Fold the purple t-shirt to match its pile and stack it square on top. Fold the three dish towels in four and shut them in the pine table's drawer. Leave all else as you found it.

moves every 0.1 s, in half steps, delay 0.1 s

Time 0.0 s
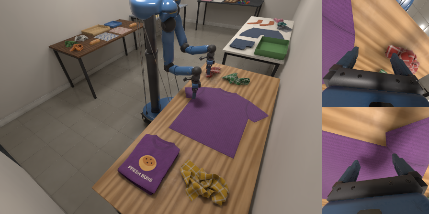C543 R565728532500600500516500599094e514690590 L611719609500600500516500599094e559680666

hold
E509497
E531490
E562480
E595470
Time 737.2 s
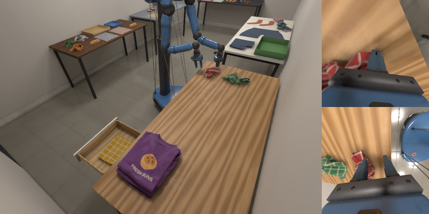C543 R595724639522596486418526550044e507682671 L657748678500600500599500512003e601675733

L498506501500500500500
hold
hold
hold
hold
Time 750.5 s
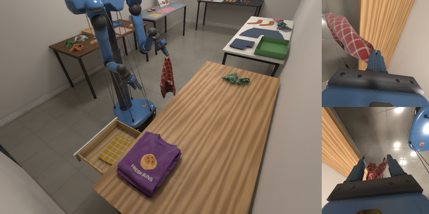C543 R445714541547588504427536558065e374682603 L512665592555575463562434457003e453678662

hold
hold
hold
hold
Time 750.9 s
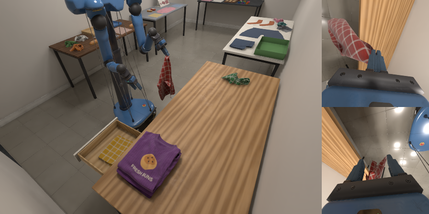C543 R445714541547588504427536558065e374682603 L512665592555575463562434457003e453678662

hold
hold
hold
hold
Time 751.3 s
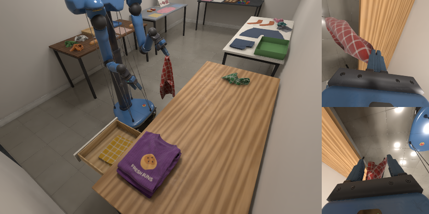C543 R445714541547588504427536558065e374682603 L512665592555575463562434457003e453678662

hold
hold
hold
hold
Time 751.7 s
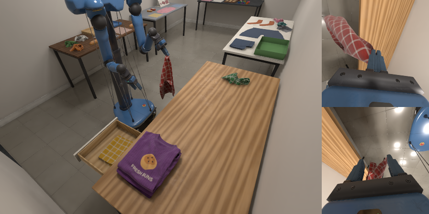C543 R445714541547588504427536558065e374682603 L512665592555575463562434457003e453678662

hold
hold
hold
hold
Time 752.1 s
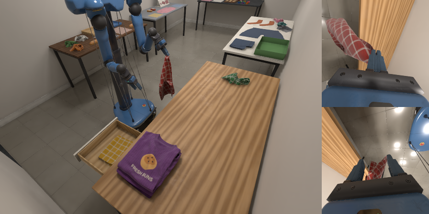C543 R445714541547588504427536558065e374682603 L512665592555575463562434457003e453678662

hold
hold
hold
hold
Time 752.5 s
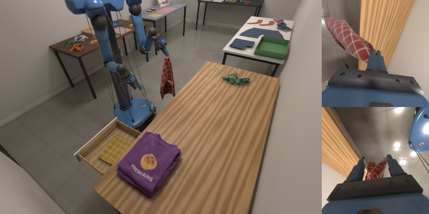C543 R445714541547588504427536558065e374682603 L512665592555575463562434457003e453678662

hold
hold
hold
hold
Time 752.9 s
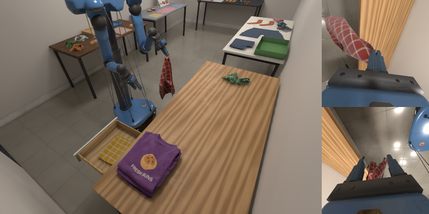C543 R445714541547588504427536558065e374682603 L512665592555575463562434457003e453678662

hold
hold
hold
hold
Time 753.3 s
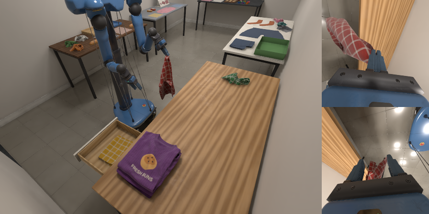C543 R445714541547588504427536558065e374682603 L512665592555575463562434457003e453678662

hold
hold
hold
hold
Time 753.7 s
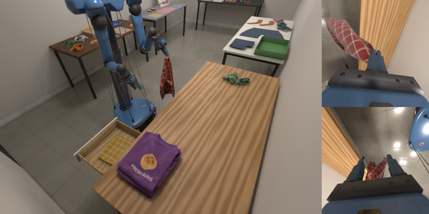C543 R445714541547588504427536558065e374682603 L512665592555575463562434457003e453678662

hold
hold
hold
hold
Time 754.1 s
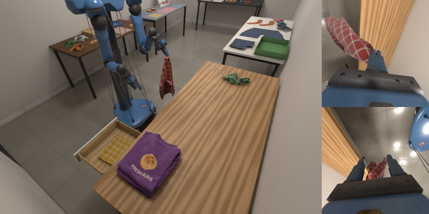C543 R445714541547588504427536558065e374682603 L512665592555575463562434457003e453678662

hold
hold
hold
hold
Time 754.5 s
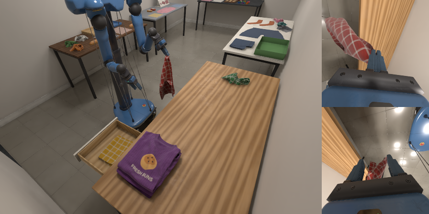C543 R445714541547588504427536558065e374682603 L512665592555575463562434457003e453678662

hold
hold
hold
hold
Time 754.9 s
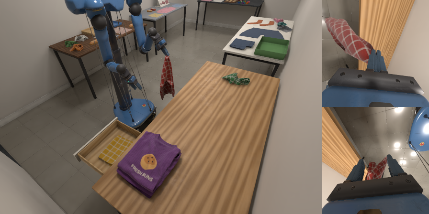C543 R445714541547588504427536558065e374682603 L512665592555575463562434457003e453678662

R501500502502502499500 L500498500495494503500
R502502506502504499500 L500496500489486505500
R501506509503506498500 L500496500484480508500
R503506508506506498500 L498496501481476511500
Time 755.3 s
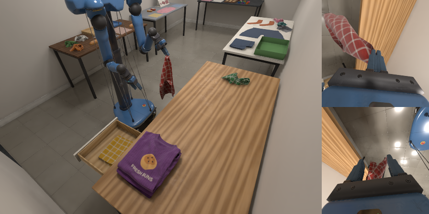C543 R446714542547588504428536559065e374682603 L512664592555575462567434466003e453678662

R504506509506506498500 L501494502481474511500
R502506511505508497500 L501494502479474512500
R502506511505508497500 L500494500479474512500
R504506509506508498500 L500496500479474512500
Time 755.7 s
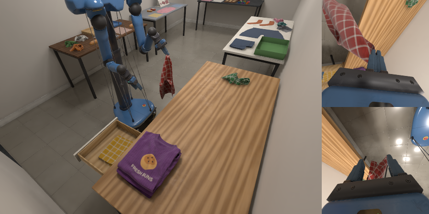C543 R446716544549587505432535565065e373681605 L512663592556574462577437491003e453678662

R504506509506508498500 L500494500479474512500
R502506511505508497500 L501494502479474512500
R502506511505508497500 L501494502479474512500
R504506509506506498500 L501496502479474512500
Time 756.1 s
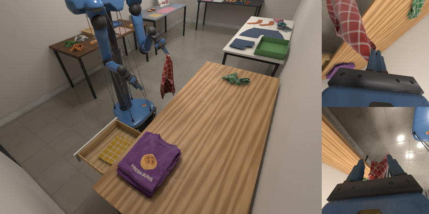C543 R447717546551586506437533570065e371681606 L513662592557573462582445517003e453678662

R504506509506506498500 L500494500479474512500
R504506509505508497500 L500494500479474512500
R502508511505508497500 L501494502479476512500
R502506511503508498500 L501494502478476510500
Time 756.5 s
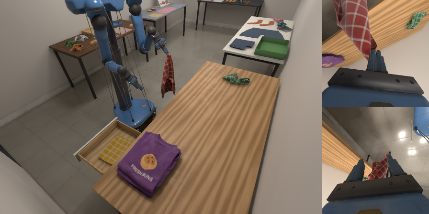C543 R448719548553584506442531575065e370681608 L513661592558572461580457541003e453678662

R502506511506508498500 L500494500476474511500
R504506509505506497500 L500494500477474513500
R503506508505508497500 L501496502477476513500
R504506509506508498500 L501496502479476512500
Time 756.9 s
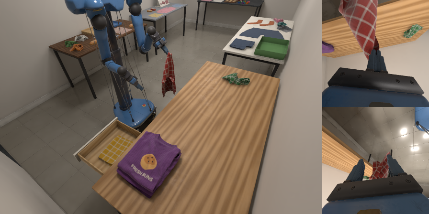C543 R449720550555583506447529580065e369680610 L513660592559570460573473562003e452678662

R504506509506508498500 L500494500479476512500
R502506511505506497500 L500494500477476513500
R502506511505506497500 L501494502477476513500
R502506511506508498500 L501494502477476513500
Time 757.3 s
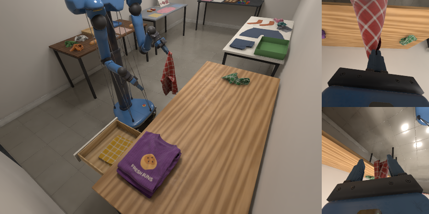C543 R449722552558582507453526584065e367680611 L513659592560569460560495580003e452678662

R504506509506508498500 L500494500477476513500
R504506509505508497500 L500496500477476513500
R504506509505508497500 L500494500477476513500
R504506509503506498500 L501494502479478512500
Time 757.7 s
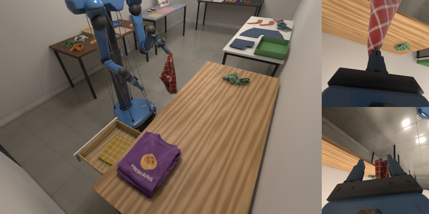C543 R450723555559580507459523588065e365679613 L513658592561568459543515589003e452678662

R502504506502504499500 L500496500488486508500
hold
L500500500
hold
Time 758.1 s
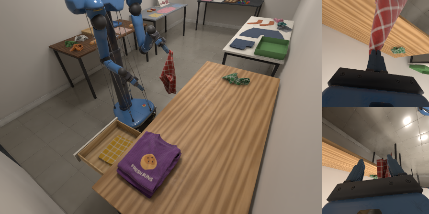C543 R451724555560580506461523589065e364679613 L513657592561568459537521590003e453678662

hold
R501502504503504498500 L500498500489490505500
R501504509506506498500 L501496502481478511500
R502506511506506498500 L501494502477476513500
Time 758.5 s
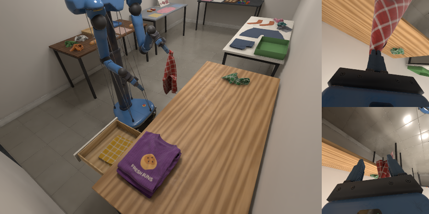C543 R451725556561579506463521590065e364679614 L514657592561568459531527591003e452678662

R504508509505508497500 L500492500477476513500
R504508509505508497500 L500494500477476513500
R502506511506508498500 L500494500477476513500
R502506511506508498500 L501496502477476513500
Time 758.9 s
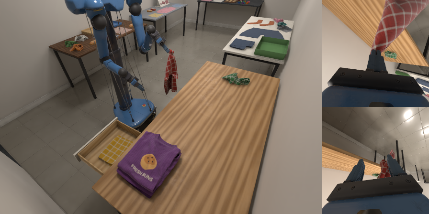C543 R452726558563578506468518593065e363678615 L514656592562567459511545589003e453678661

R504506509505508497500 L501494502476478514500
R504506509505506497500 L501494502476478514500
R502506511505506497500 L500494500477476513500
R502506511504508499500 L500496500477476513500
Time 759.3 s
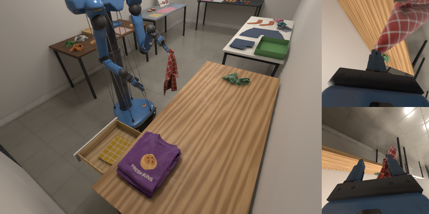C543 R452728561565576506474515596065e360678616 L514655593563566458487562577003e453678661

R504506509504508499500 L500496500477476513500
R504506509505508497500 L501494502477478513500
R504506509505508497500 L501494502477478513500
R502506511506508498500 L501494502476476514500
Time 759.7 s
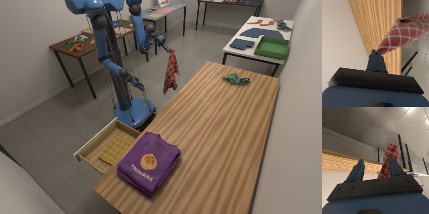C543 R453729563566575504481511598065e358677616 L514654593563565458468572562003e453678661

R502506511506508498500 L500494500476476514500
R504506509505506497500 L500494500477478513500
R504506509505506497500 L500494500477478513500
R502506511505508497500 L500494500476478514500
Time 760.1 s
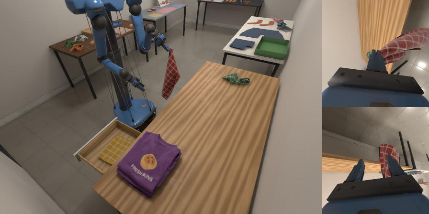C543 R454731565568573504486507599065e357677617 L514653593564564457450577540003e453678661

R504506509505508497500 L501494502476478514500
R504506509506508498500 L501494502476478514500
R502506511506508498500 L500496500476478514500
R502506511505508497500 L500496500477478513500
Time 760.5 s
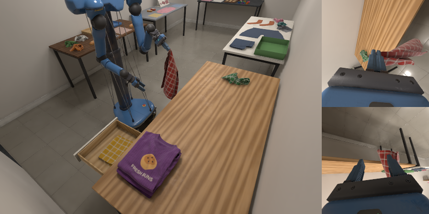C543 R455732567569572503492504600065e355676617 L514652593564563456438576519003e453678661

R504506509505506497500 L501496502477478513500
R503506508503504498500 L501496502482484510500
R501504504502504499500 L500496500487490506500
L500498500493494504500
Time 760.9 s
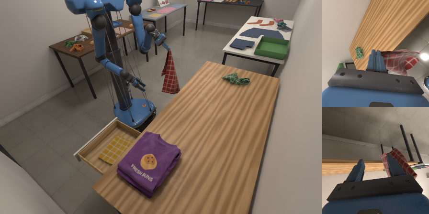C543 R455734569571571502497501600065e353676616 L515651593565562456431572498003e453678661

hold
hold
hold
hold
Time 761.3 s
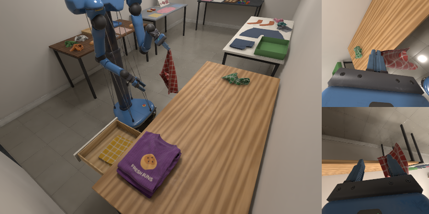C543 R455734569571571502497500600065e353675617 L515651593565562456430571496003e453678661

hold
hold
hold
hold
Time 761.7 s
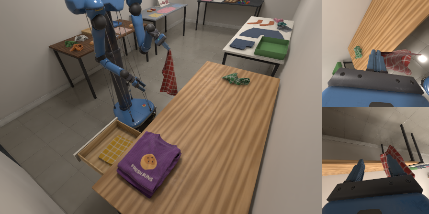C543 R455734569571571502497500600065e353675617 L515651593565562456430571496003e453678661

hold
hold
hold
R501500502
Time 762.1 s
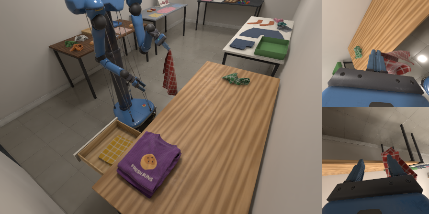C543 R455734569571571502497500600065e353675617 L515651593565562456430571496003e453678661

hold
hold
hold
hold
